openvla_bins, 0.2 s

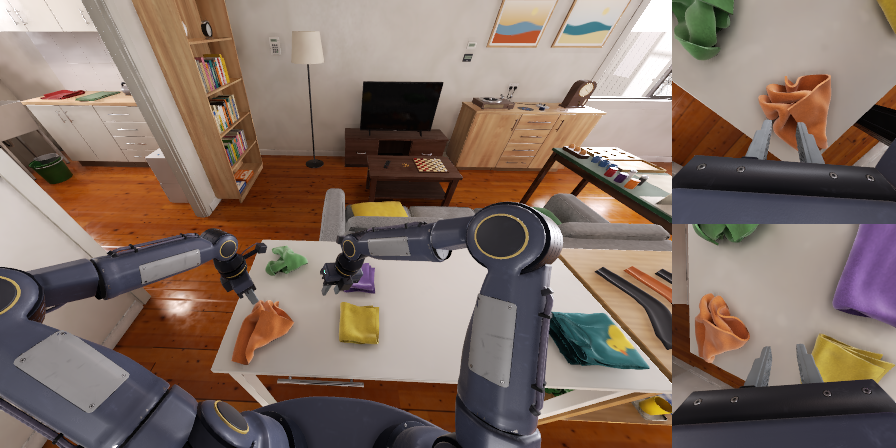R -17 209 704, -34 70 63, 90 4 44, 32. L -258 218 686, 12 76 64, 58 47 -66, 32. Base. Camera 1594, 0 -75 -66

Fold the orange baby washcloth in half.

128 128 128 128 128 128 74 133 133 129 130 146 146 74 128 128 128
